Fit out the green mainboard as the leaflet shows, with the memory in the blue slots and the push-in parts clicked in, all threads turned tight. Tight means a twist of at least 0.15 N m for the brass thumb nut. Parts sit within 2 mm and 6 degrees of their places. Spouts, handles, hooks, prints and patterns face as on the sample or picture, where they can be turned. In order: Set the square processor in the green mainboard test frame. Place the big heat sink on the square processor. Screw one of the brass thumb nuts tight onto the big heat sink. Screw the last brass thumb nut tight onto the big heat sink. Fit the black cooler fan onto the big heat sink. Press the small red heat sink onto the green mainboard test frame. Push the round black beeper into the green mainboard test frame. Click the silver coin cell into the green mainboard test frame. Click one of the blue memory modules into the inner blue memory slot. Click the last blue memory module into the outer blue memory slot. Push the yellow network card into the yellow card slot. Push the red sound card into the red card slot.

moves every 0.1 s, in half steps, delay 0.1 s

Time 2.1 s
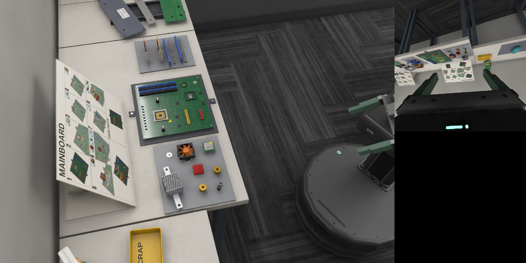C555 R597684387423563505496503400110e688602448

hold
B502497500
B507491500
B513482500
B519473500
B525465500
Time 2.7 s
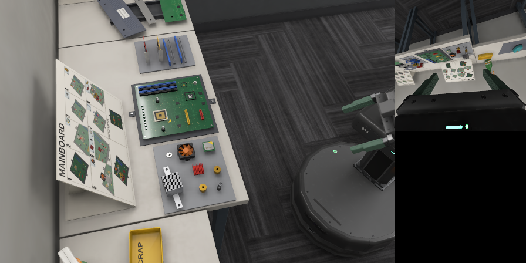C555 R592684389422563505496503400110e683602449

B530459500
B533454500
B536451500
B537449500
B538448500
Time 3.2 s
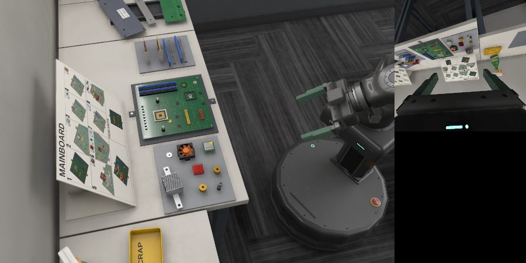C555 R558684399422563505496503400110e649602460

B537449500
B535451500
B532455500
B528461500
B523468500
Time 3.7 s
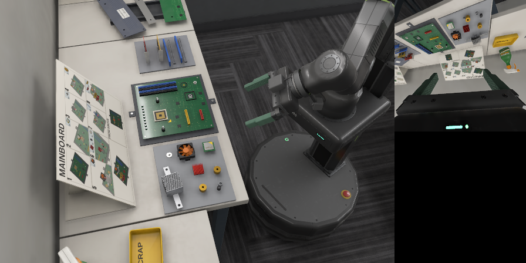C555 R527684408423563505496503400110e618602469

B517476500
B511485500
B505493500
hold
hold
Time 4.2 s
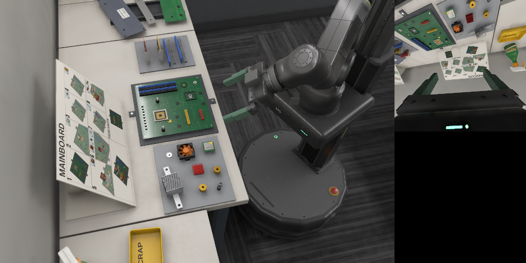C555 R518684411423563505496503400110e609602471

hold
hold
R498504502495504495497
R498510504489508493491
R495514505485512488500
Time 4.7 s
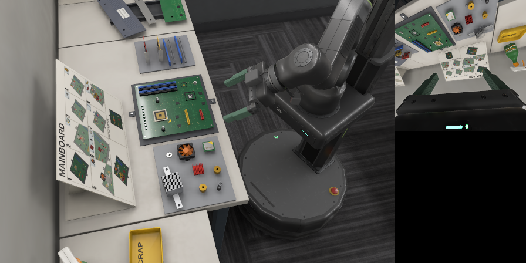C555 R518685411424565505493500400110e609602471

R493518505482516486484
R493522505480520483500
R493524507478522481494
R493524507478522481500
R493522505480524481493
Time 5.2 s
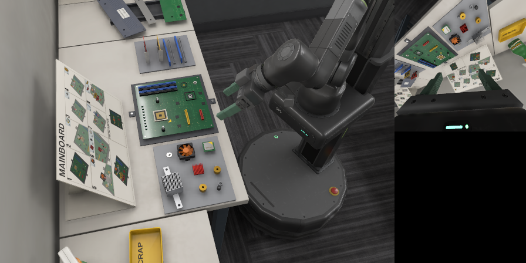C555 R516691413436577504475484405088e607602469

R493524505482524482500
R493526507482524482494
R495526507484526482500
R493524507484526482493
R493528507484526482500
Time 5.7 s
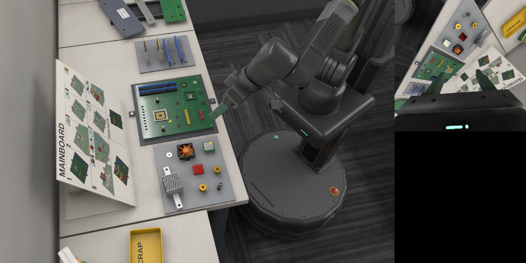C555 R515698414451587503449475418068e604602465

R495528507486528482494
R495528507488528480500
R495530507488528480493
R493532507488528482500
R495534507490528481493
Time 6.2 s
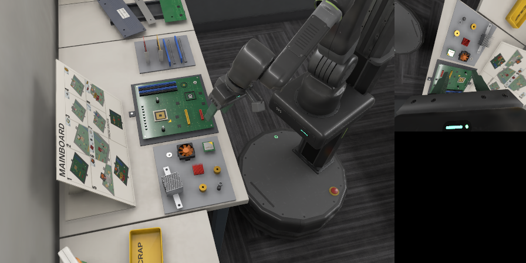C555 R513706416469595502425477438055e597603459

R495536507492528481500
R495540505492528481494
R495544505492528481500
R495546507494530481495
R495550507496528483500
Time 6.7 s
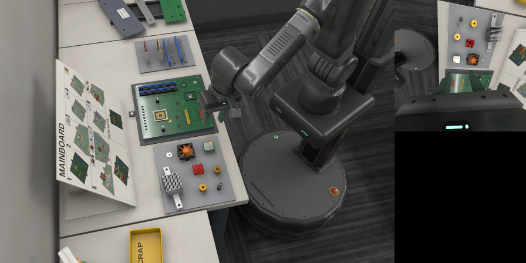C555 R511719418489599501407490466037e584607451

R497554506498522486497
R498552504499518488500
R498548504499514492500
R500540504499508496500
R502532502500504498500
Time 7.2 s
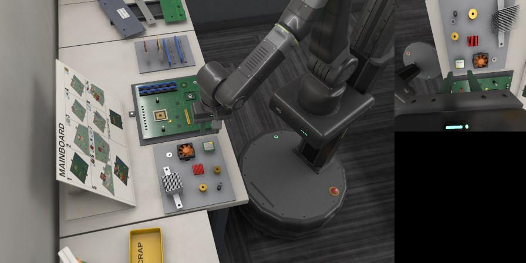C555 R510733419499600500402499481034e573612445

R502522502
R502514500
hold
hold
R502498502
